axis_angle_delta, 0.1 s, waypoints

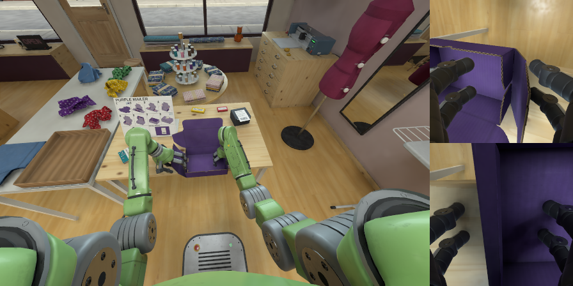R 540 -91 17, 1 1 -100, -2 100 1, 85, tips 18 -48 147, 18 53 147, -18 52 147, -18 -47 146. L 460 157 137, 1 -37 -93, -2 93 -37, 59, tips 18 38 147, 18 -38 147, -18 -38 146, -18 40 147. Base. Camera 104 -3 777, 61 -4 -79, -7 -100 0

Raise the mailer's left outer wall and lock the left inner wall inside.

right position: -0.2 -0.4 -1.1; rotation: -0.99 0.06 -0.13 2.2; gripper: 7.0; index: 0.0 -1.2 0.1; middle: 0.0 -0.3 0.1; ring: 0.0 0.0 0.0
left position: -0.3 -2.3 0.3; rotation: -0.98 0.04 -0.17 2.2; thumb: 0.0 0.0 0.0; index: 0.0 0.0 0.0; middle: 0.0 0.0 0.0; ring: 0.0 -0.4 0.0
base: 0.0 0.0 0.0
